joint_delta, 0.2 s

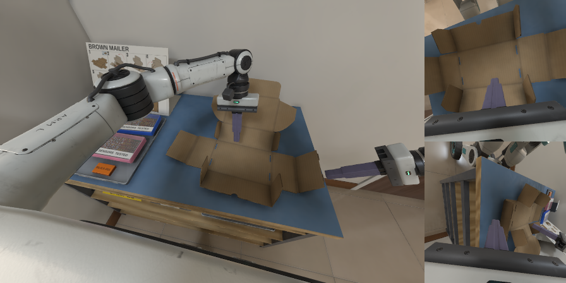R joints 44 74 -50 89 -58 75 -173, 437 -320 53, 5 68 -73, 5 73 68, 0. L joints 86 3 -85 51 99 -94 42, 521 -1 69, -22 -13 -97, 8 99 -15, 0. Torso joints 316. Base. Head 12 50. Camera 145 16 480, 63 13 -77, 21 -98 0

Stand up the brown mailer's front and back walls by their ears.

R339475682512466525503500 L497501499503498504502500 T498 B500500500
